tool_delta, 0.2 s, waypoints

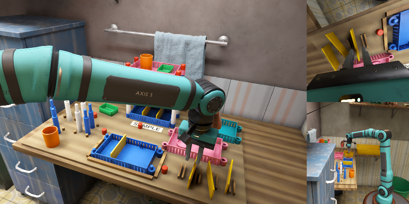R 152 469 487, 0 100 0, -91 0 41, 24. Camera 563, 2 48 88, 100 -5 0

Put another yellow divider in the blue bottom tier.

R499491507501500500500
